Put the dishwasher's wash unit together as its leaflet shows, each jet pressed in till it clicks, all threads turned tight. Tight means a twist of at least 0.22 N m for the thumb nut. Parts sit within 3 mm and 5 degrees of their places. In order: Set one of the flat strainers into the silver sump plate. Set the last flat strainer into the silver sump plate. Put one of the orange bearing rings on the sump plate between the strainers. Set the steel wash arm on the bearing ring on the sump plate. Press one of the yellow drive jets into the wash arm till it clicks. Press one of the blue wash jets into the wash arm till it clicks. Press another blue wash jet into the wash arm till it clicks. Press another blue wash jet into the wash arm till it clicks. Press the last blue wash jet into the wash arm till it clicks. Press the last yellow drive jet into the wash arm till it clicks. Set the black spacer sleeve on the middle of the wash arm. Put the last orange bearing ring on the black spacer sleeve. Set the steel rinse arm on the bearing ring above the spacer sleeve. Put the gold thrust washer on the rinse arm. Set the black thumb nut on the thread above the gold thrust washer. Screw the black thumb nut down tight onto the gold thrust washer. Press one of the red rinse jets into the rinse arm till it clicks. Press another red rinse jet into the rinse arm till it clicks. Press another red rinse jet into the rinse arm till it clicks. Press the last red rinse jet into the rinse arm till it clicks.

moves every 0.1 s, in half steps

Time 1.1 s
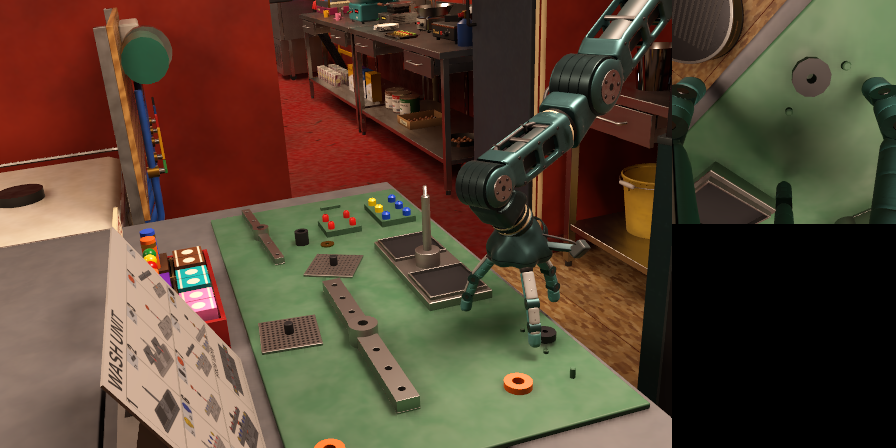C522 R559642497500600500416500445148t500416653i573542653m427542653e592559525

hold
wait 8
R497498499
R487484490497500503500t500506500i495497500m505497500
R474466479496500506500t500512500i490494500m510494500
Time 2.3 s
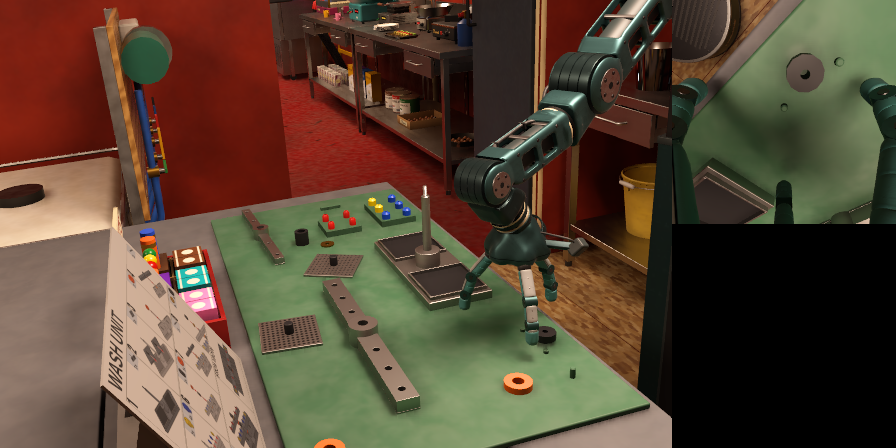C522 R558640495499600499416498445144t500420653i569540653m431540653e592558525

R456448469491496508500t500511500i490494500m510494500
R443436463486490513500t500509500i491495500m509495500
R437442470484482513500t500506500i491495500m509495500
R440452477484474513500t500505500i491495500m509495500
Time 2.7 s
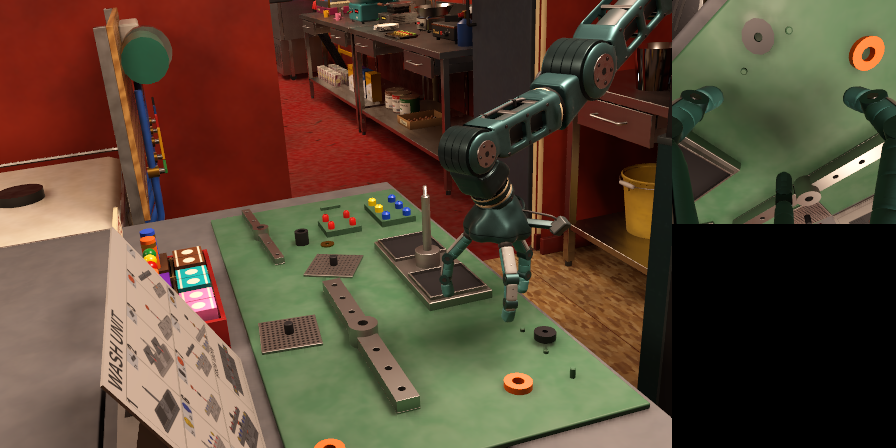C522 R546628489491599489422486439116t500432653i557533653m443533653e588552523

R442460486485470515500t500505500i491495500m509495500
R447466492487468514500t500507500i491495500m509495500
R451468497488466514500t500508500i490494500m510494500
R454468500490466513500t500508500i490494500m510494500
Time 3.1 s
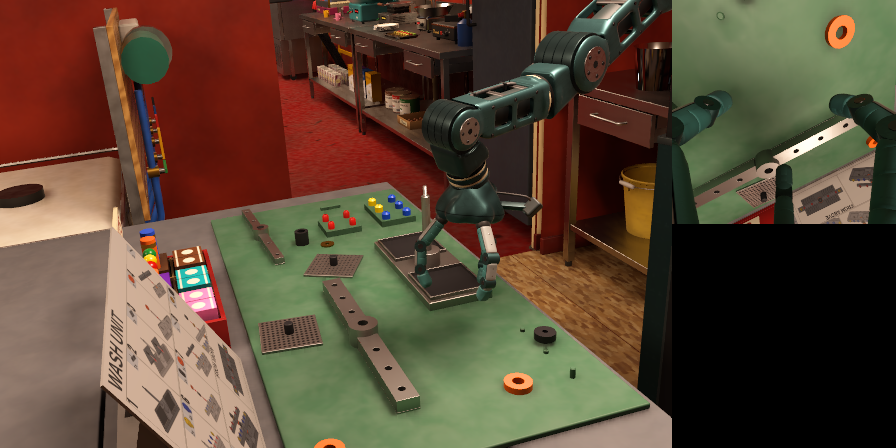C522 R535621487486596477440473424093t500440653i546526653m454526653e586550525

R458472505492466512500t500508500i490494500m510494500
R460472508495466513500t500508500i490494500m510494500
R462472512498466512500t500508500i489494500m511494500
R465474515500466511500t500509500i489494500m511494500
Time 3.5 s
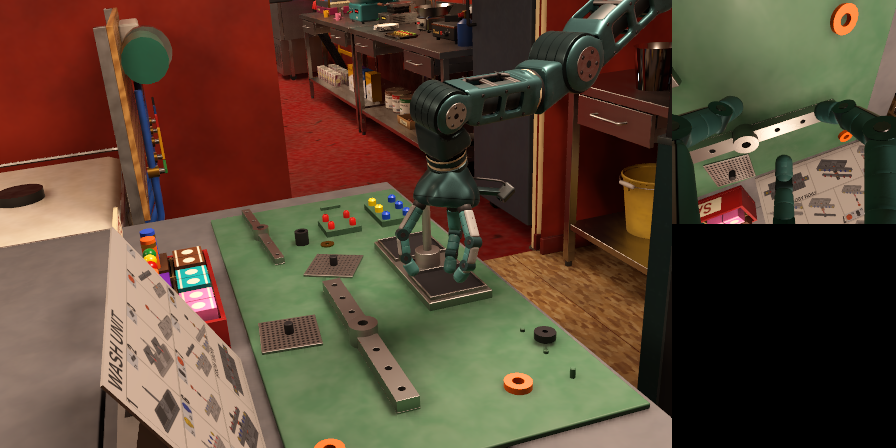C522 R527615488485594470463467413068t500451653i534519653m467519653e584550527

R467472519500464511500t500512500i489493500m511493500
R468476522502464510500t500512500i489493500m511493500
R470474526504464509500t500513499i495497499m505497499
R470474528507466510500t500513499i495497499m505497499
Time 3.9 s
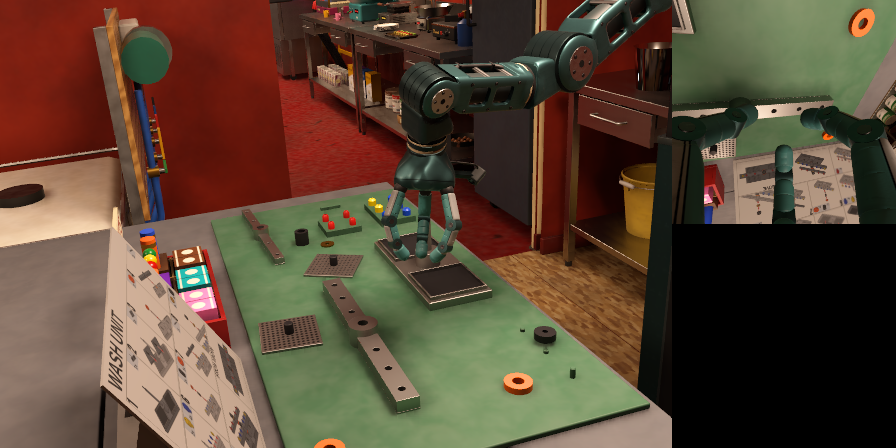C522 R520609493486594468489466406041t500466653i523513653m477513653e583550529

R473476533510466509500t500513500
R474476535512466508500t500508497i487492495m513492495
R475474539512466508500t500501500i499499500m501499500
R477474544514466507500t500502500i499499500m501499500
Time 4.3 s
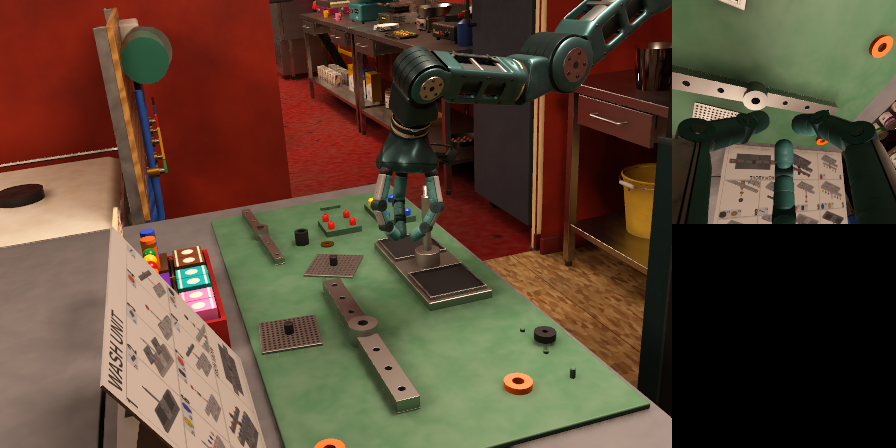C522 R515604501488595473514474404025t500475651i516509651m484509651e582550532

R479476548517468504500t500515495i486492492m514492492
R480474550519468503500t500500501i503502501m497502501
R481474552519470505500t500497502
R482474555521470504500
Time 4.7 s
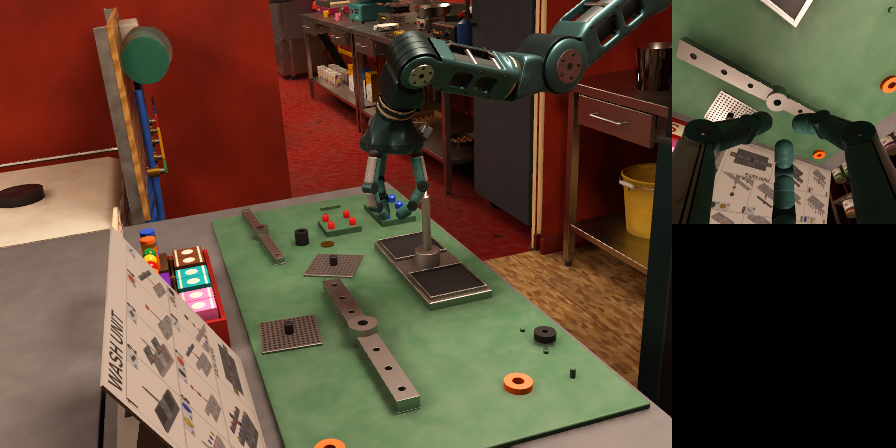C522 R511599512491598483536487407025t500478652i517510651m483510651e580551535

R485474556522472501500
R487474556522474501500
R490478548520480500500
R492484538517484499500
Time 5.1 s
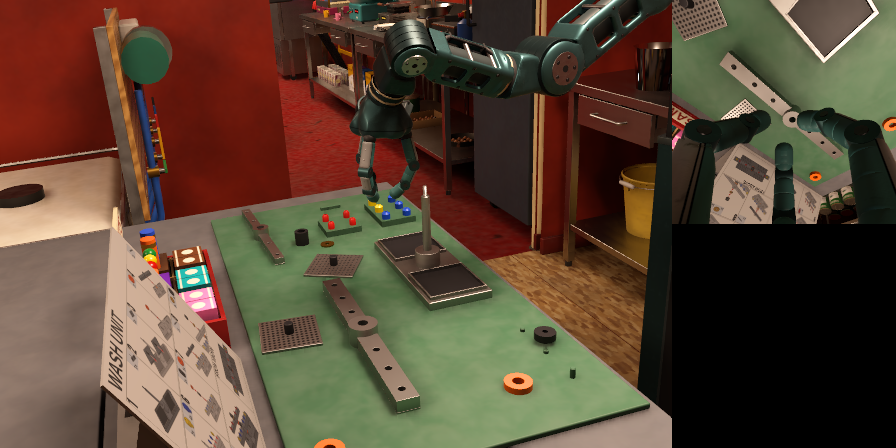C522 R509594523493600496551501414029t500477653i520511652m480511652e580552537

R495490519
R499496507
hold
hold
B500500501
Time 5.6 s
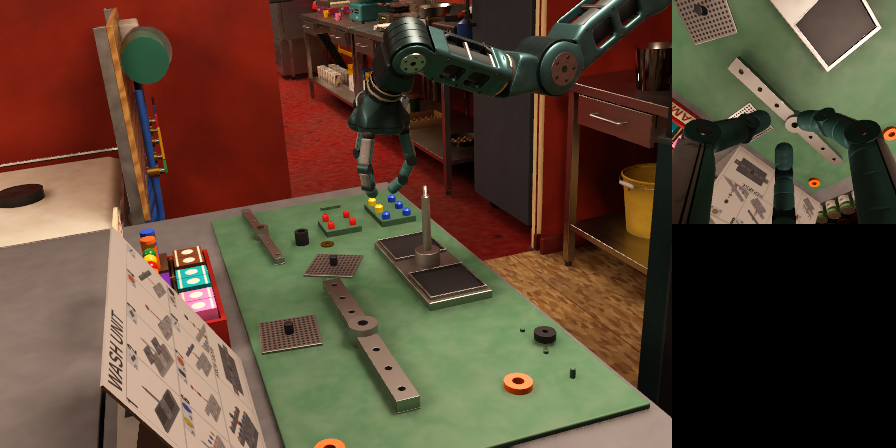C522 R508593525493600499553503415029t500477653i520511652m480511652e580553538

B499500507
B498500520
R501500497 B497500535
B496500549
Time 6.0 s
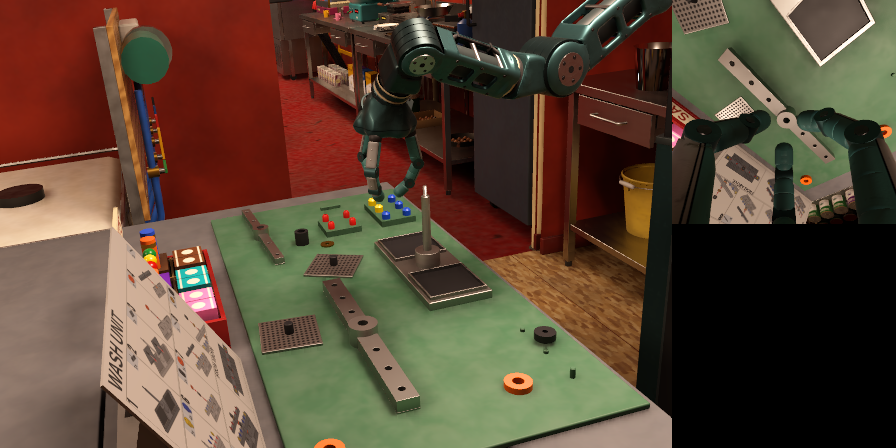C522 R511593518493600498557503418029t500477653i520511652m480511652e582553534

R502498495 B494500561
R503498497 B493500569
B493500576
R503500501500498500500 B493499578
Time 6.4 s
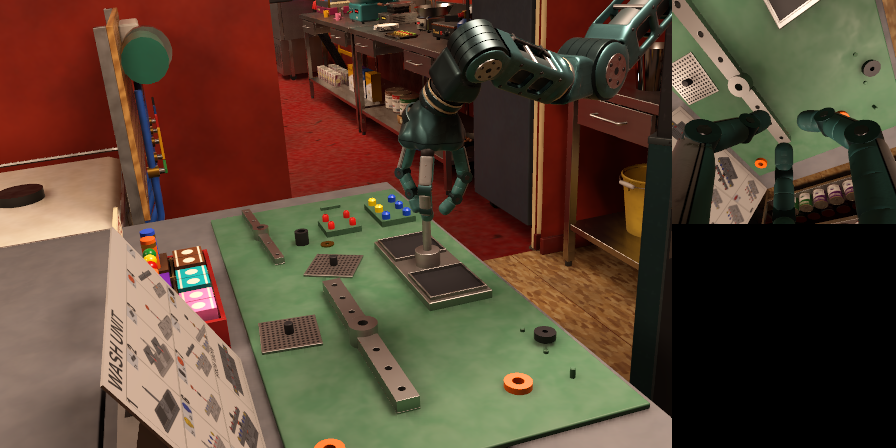C522 R529593491493600497571503430029t500477653i520511652m480511652e595552521

B493499578
B493499574
B493500568
B494500559
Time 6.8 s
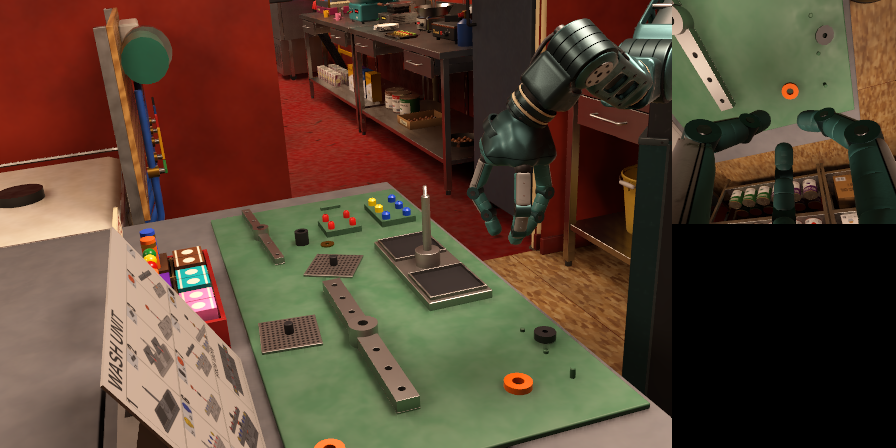C522 R553593466494600496585503448029t500477653i520511652m480511652e612553509

B496500547
B497500534
R496500502 B498500519
R496500502500502500500 B501500507
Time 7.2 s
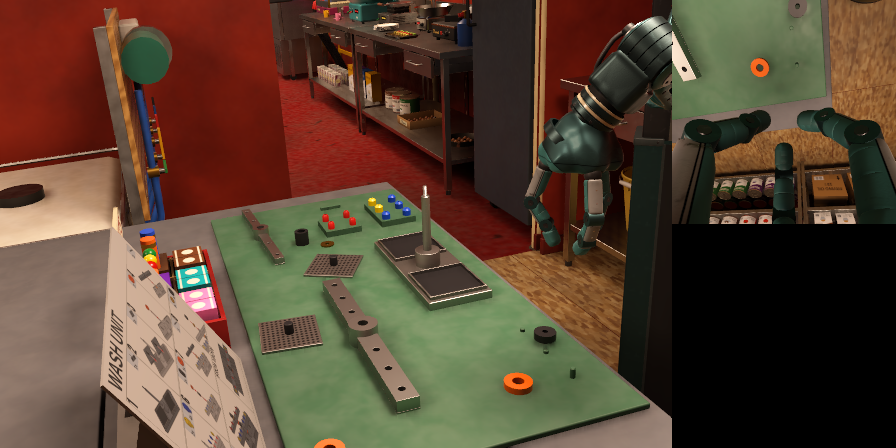C522 R567593456494600495590503457030t500477653i520511652m480512652e621553505

R494500502 B511500500
B524500499
B537500499
B548500499
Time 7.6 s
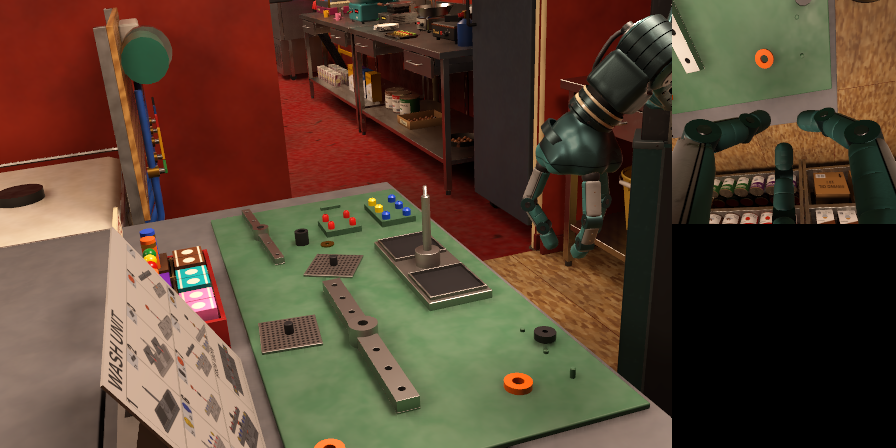C522 R564592450494600494590503456030t500477653i520512652m480512652e617552497

B557500500
B563500500
B567500500
B567500500
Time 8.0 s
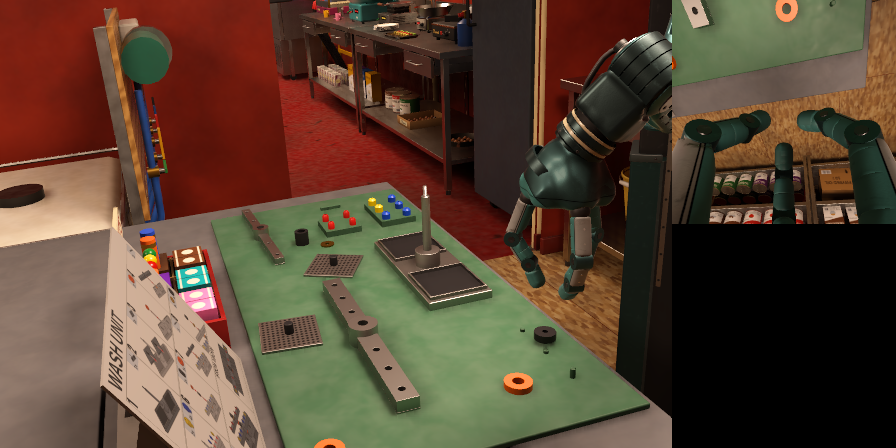C522 R553593425494600495590503456030t500477653i520512652m480512652e606552475

B565500500
B560500500
B552500500
B541500500
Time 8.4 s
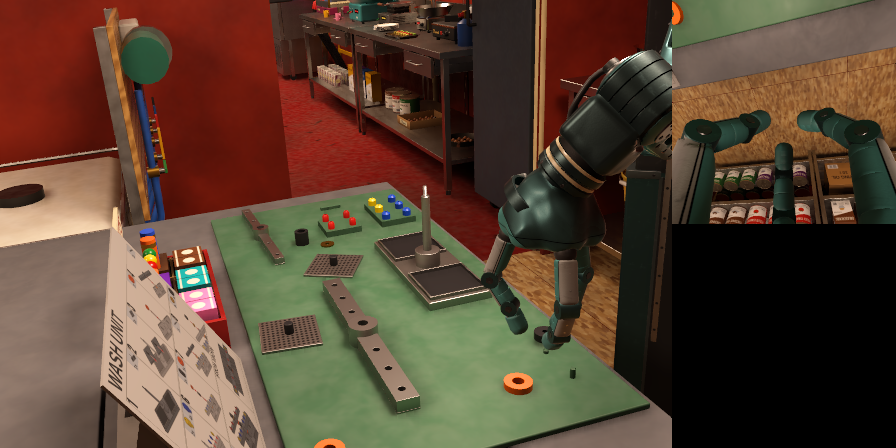C522 R542594402494600495590503456030t500477653i520512652m480512652e596552452

B530500500
B516500500
B505500498
B500500489
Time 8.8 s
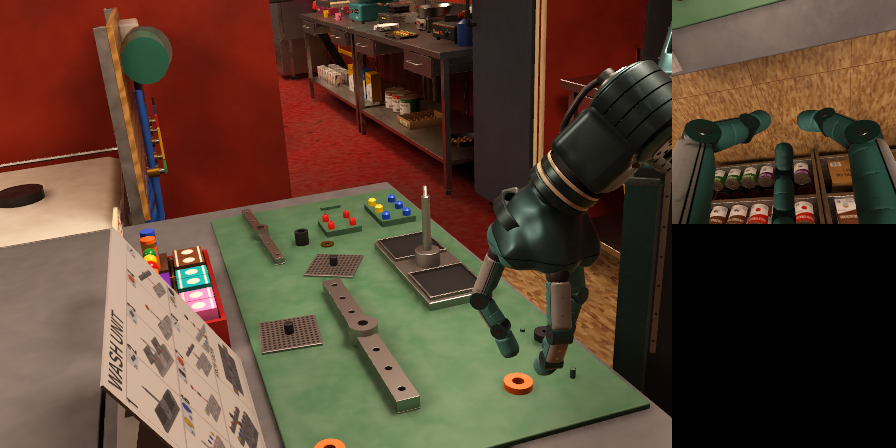C522 R538594395494600495590503456030t500477653i520512652m480512652e592552444

B501500476
R499500503 B502500462
B503500451
R493504499 B504500440
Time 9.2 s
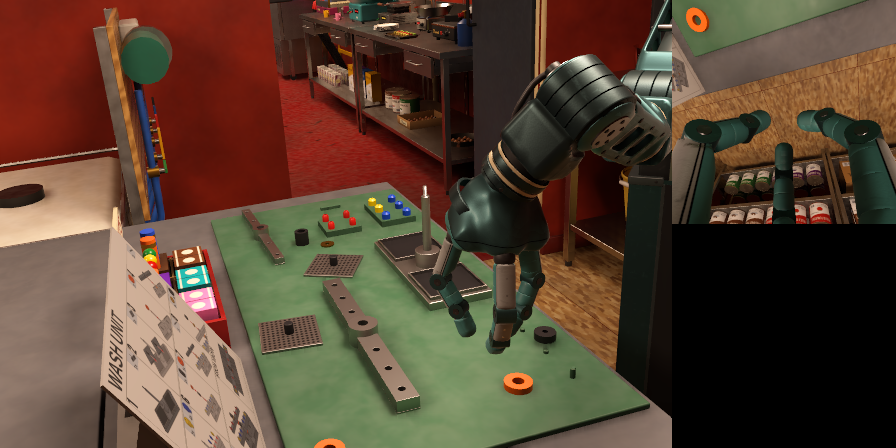C522 R527593405494600496585503448030t500477653i520512652m480512652e585553449

B505500432
B505500425
B505500421
B505500419
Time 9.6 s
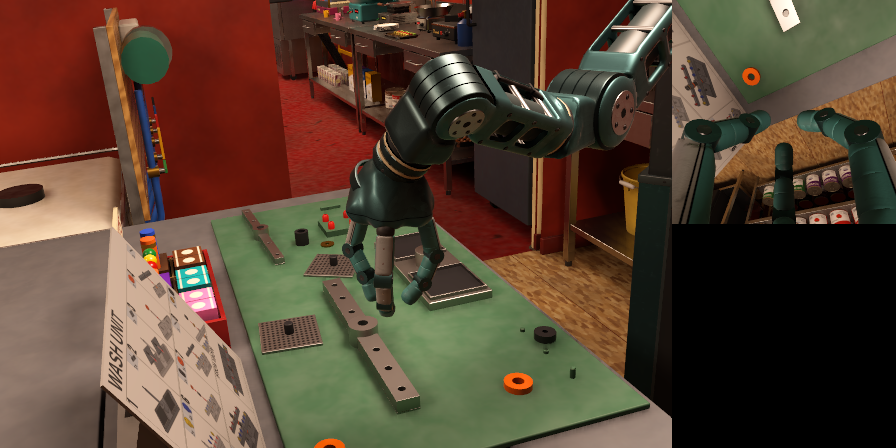C522 R503593430493600497573503431030t500477653i520512652m480512652e569552461

B505500419
R500500500 B505500421
B505500426
B505500433
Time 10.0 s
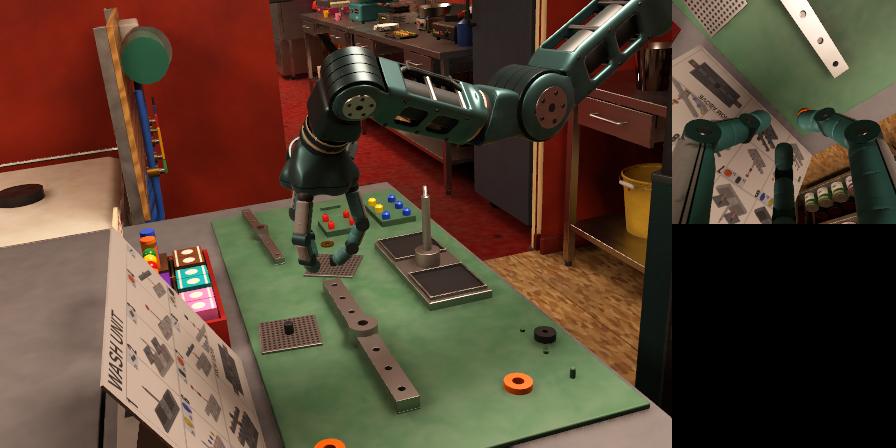C522 R484593462493600499555503417030t500477653i520512652m480512652e555553477

B504500441
B503500451
R501500497 B503500464
B502500477
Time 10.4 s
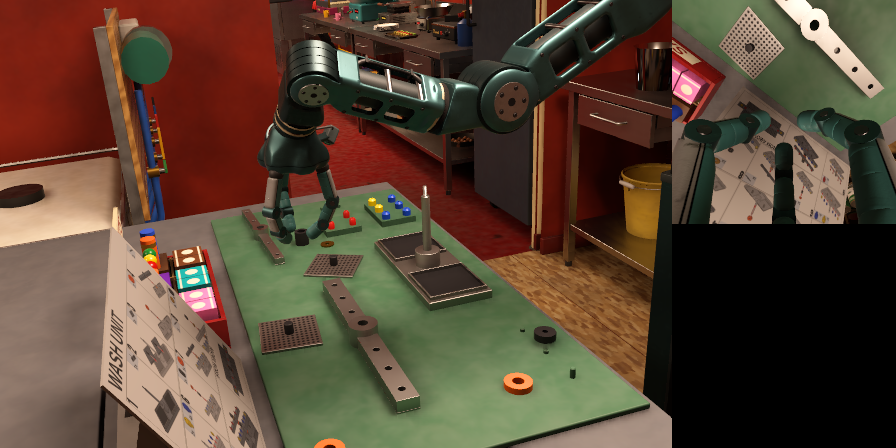C522 R475593485493600500543503410030t500477653i520512652m480512652e548553489

R500500496 B501500489
R502500495
hold
hold
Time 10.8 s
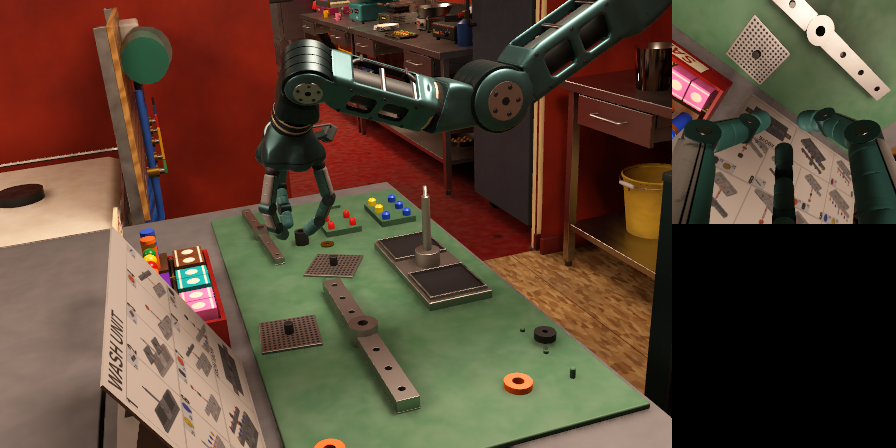C522 R475593487492600500541503409030t500477653i520512652m480512652e547553490

hold
R498500501
hold
hold
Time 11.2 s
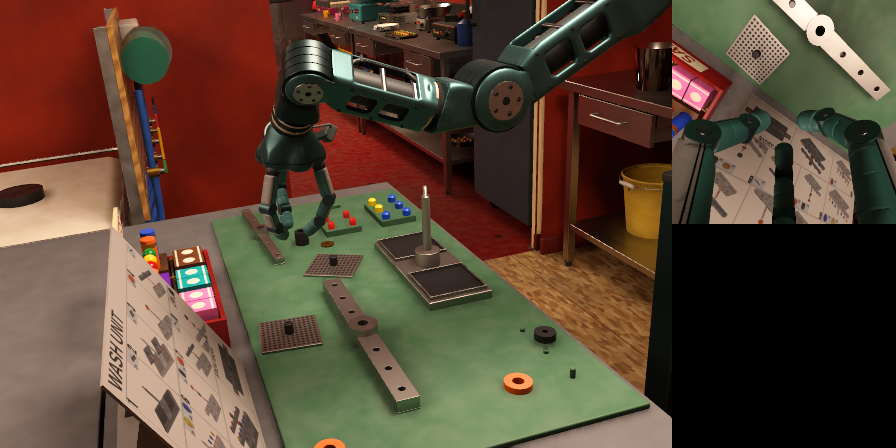C522 R475593487492600500541503409030t500477653i520512652m480512652e547553490

hold
R498510520499496498500
R495524545500490494500
R492538573499484492500
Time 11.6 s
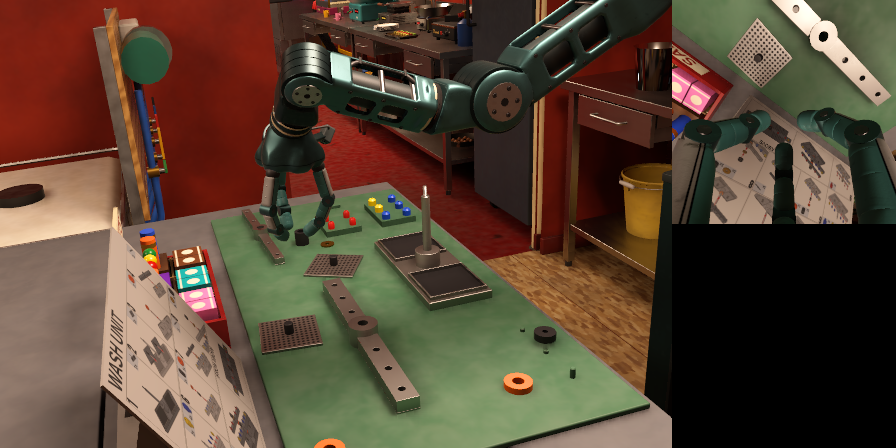C522 R474596491494600500544502410030t500477653i520512652m480512652e547553493

R491546591499482492500
R495550600499480492500
R498550603499480492500
R502550601498480494500
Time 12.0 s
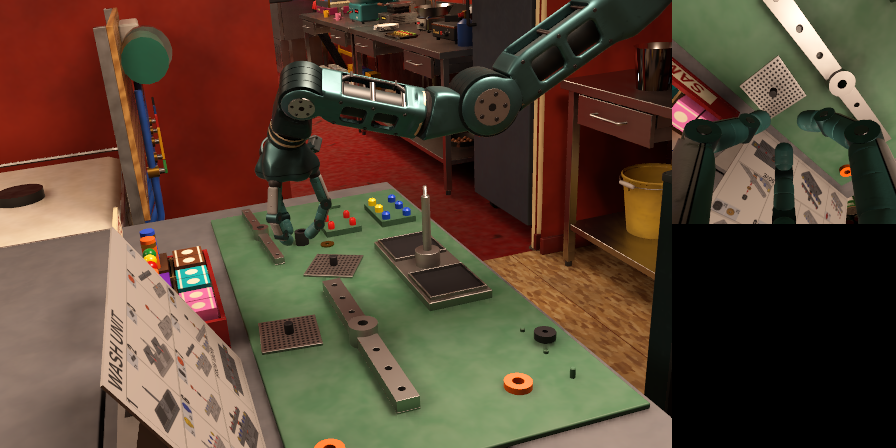C522 R473605511501600498556498417030t500477653i520512652m480512652e547558504

R505548600498482496500
R510548600498482496500
R512548601499482498500
R515548602500484500500
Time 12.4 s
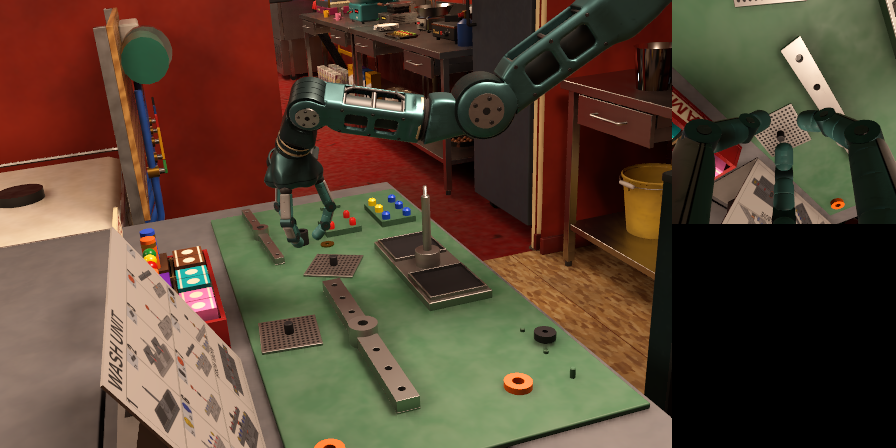C522 R475615531504600497566495425030t500477653i520512652m480512652e550562516

R520546603501486502500
R521544602501486502500
R525544600502486504500
R529542599502488506500
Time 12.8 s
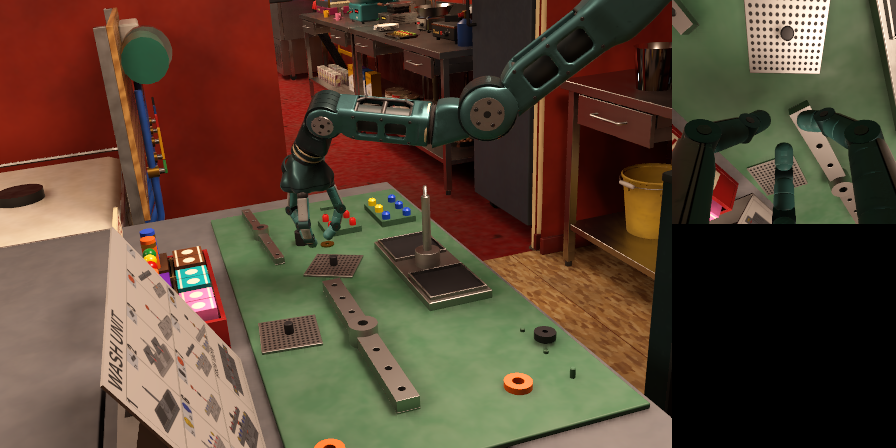C522 R479625552504600498574496433030t500477653i520512652m480512652e554566527

R531540593502490506500
R526532578502492506500
R522524556503494503500
R513512531503498503500
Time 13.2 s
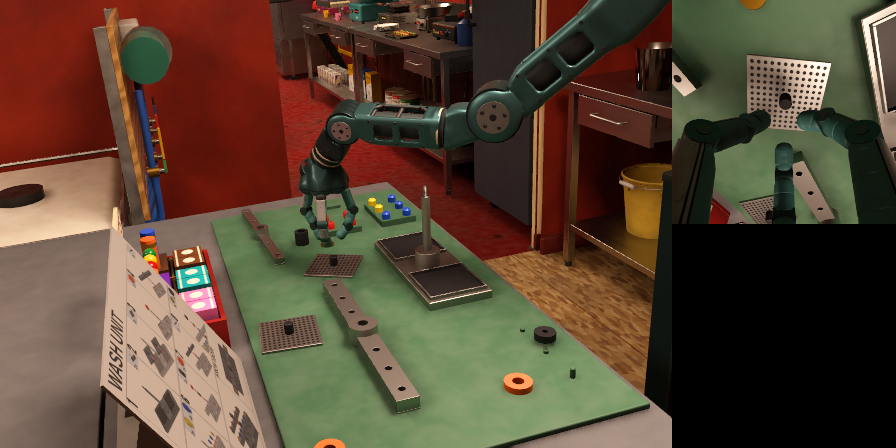C522 R485632569501600499578499437030t500477653i520512652m480512652e560569535

hold
R500500500
hold
hold
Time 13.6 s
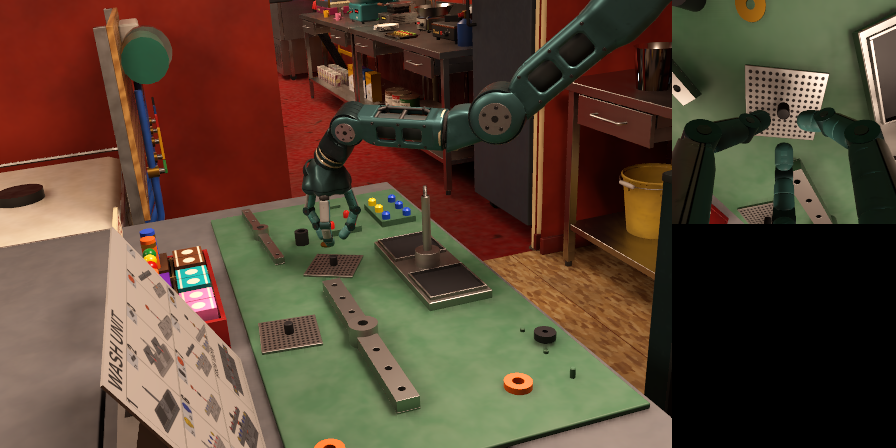C522 R485632570500600500578500437030t500477653i520512652m480512652e560570535

R500506500e500506500
R500516500e500514500
R500518500e500518500
hold
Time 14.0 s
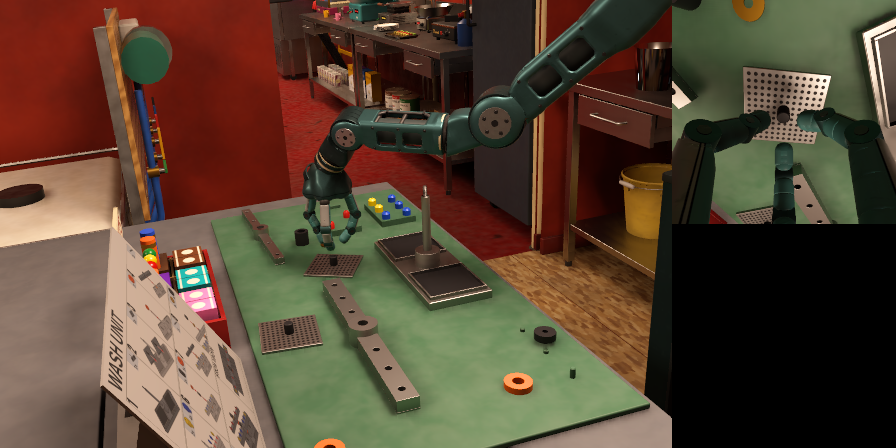C522 R485635570500600500578500437030t500477653i520512652m480512652e560572535

hold
hold
R502500499
hold
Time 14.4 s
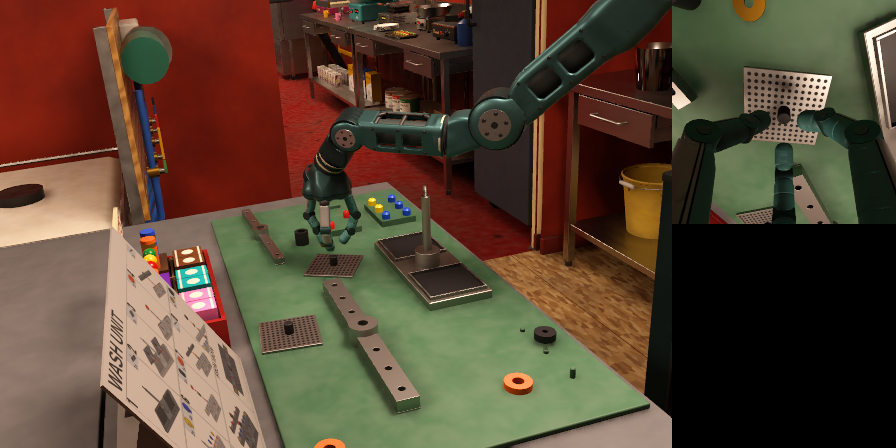C522 R485635570500600500578500437030t500477653i520512652m480512652e560572535

R501506497
R498520496
R500536496t500504500i498499501m502499501
R498544496t500506500i497498501m503498501
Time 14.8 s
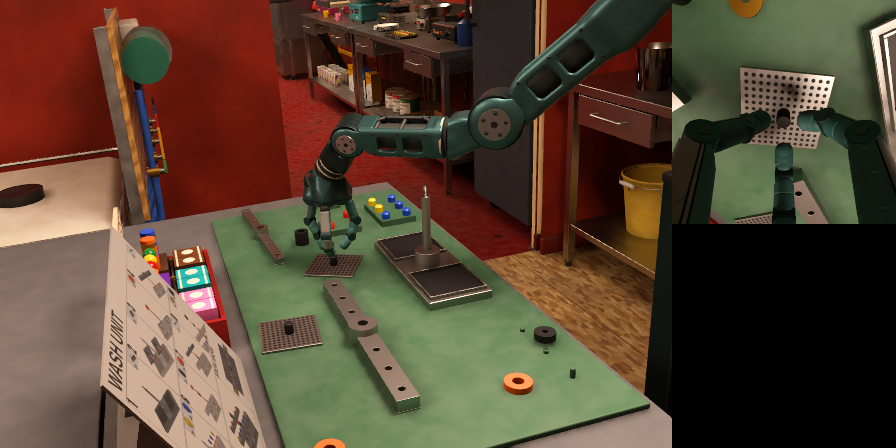C522 R485639570500600500578500437029t500478653i520511652m480511652e560572535

R499542498i496498500m504498500
R499524498t500506500i495497500m505497500
R500508500t500506500i495497500m505497500
Rt500506500i495497500m505497500
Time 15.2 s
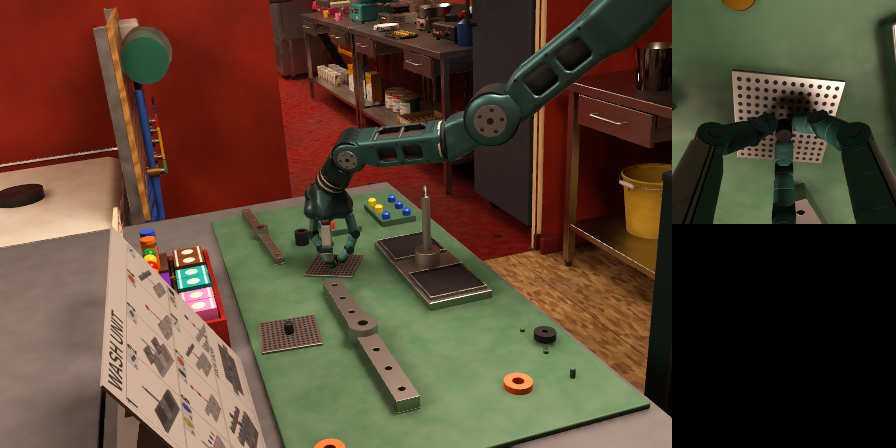C522 R485644569500600500578500437016t500485653i515509653m485509653e559570536

R502500499499500498500t500500499i495497500m505497500
Rt500502499i497498499m503498499
Rt500511494i487493492m513493492
Rt500519490i478487485m521488485
